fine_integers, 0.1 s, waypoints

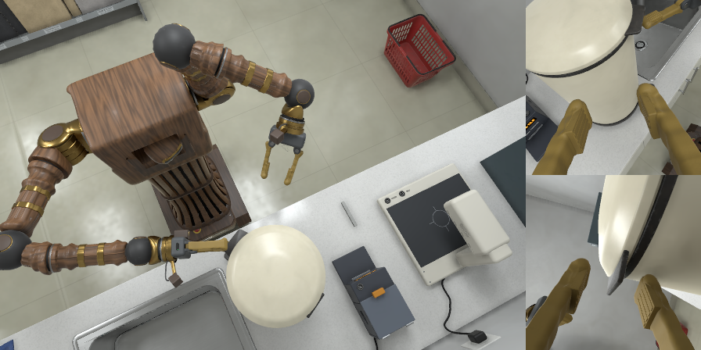R 509 66 1268, 37 93 0, 0 0 -100, 44. L 413 265 1326, 60 -55 -59, -67 -75 1, 45. Camera 641 109 2177, -27 14 -95, 43 90 1
50948,6621,126753,-15497,3017,-2941,4400,41343,26546,132552,23697,-8925,12040,4450

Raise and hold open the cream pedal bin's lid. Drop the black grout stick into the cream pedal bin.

49259,3008,126753,-15543,3029,-2863,4400,41061,26512,133516,23592,-8909,12465,4450
